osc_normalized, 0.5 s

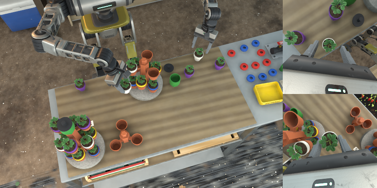R 533 -11 242, 19 27 -94, 81 -58 -1, 53. L 361 450 111, 25 -24 -94, -71 -70 0, 72. Base. Camera 1114 -66 1325, -43 10 -90, 27 96 -3

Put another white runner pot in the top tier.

[-0.196, 0.694, 0.248, 0.005, -0.002, 0.128, 0.12, 0.000, 0.000, 0.000, 0.000, 0.000, 0.000, -0.30, 0.000, 0.000, 0.000]
